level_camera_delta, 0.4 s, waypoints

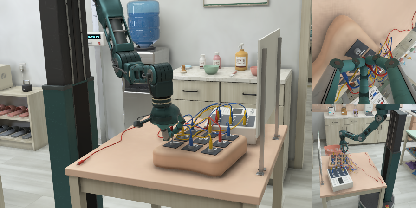R 36 436 1334, 20 75 63, 21 -66 72, 4, tips 0 -6 147, 11 6 149, -10 6 149. Base. Camera 552, -1 24 97, 100 4 0

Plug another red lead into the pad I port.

R500508500500500500496t500500500i491495495m509495495 B500500500
